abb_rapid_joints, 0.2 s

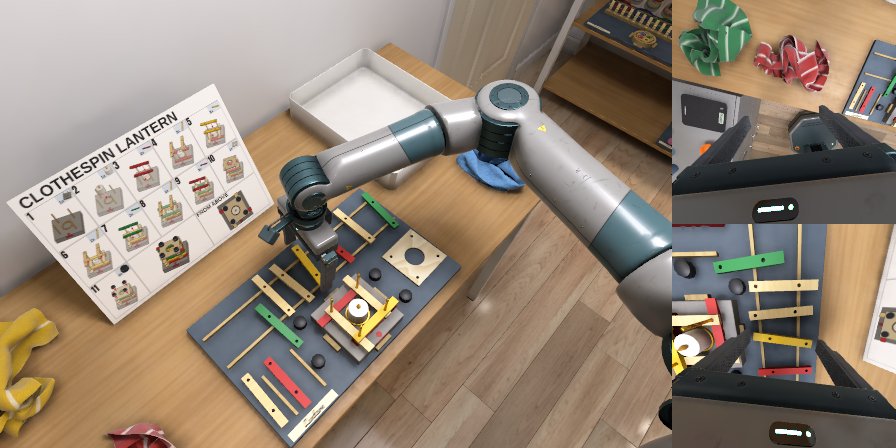R joints 87 48 -96 92 -94 81 -13, 651 -328 52, 2 -1 -100, 84 -54 2, 122. L joints 111 35 -98 81 -74 97 -134, 677 244 304, 0 0 -100, 0 -100 0, 128. Torso joints 729. Base. Camera 444 99 898, 18 -52 -83, -93 -37 3
T_ROB_R: MoveAbsJ [87.0,47.9,-96.4,92.0,-93.5,80.8,-13.0], vmax, fine, tool0;
T_ROB_R: g_MoveTo 121.9;
T_ROB_L: MoveAbsJ [111.1,35.1,-97.5,80.7,-73.9,97.4,-134.5], vmax, fine, tool0;
T_ROB_L: g_MoveTo 128.0;
Set_torso [728.9];
Set_base [0.0,0.0,0.0];

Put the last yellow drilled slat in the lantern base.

T_ROB_R: MoveAbsJ [85.9,47.7,-96.7,91.6,-94.2,79.8,-13.0], vmax, fine, tool0;
Set_base [0.1,0.0,0.0];
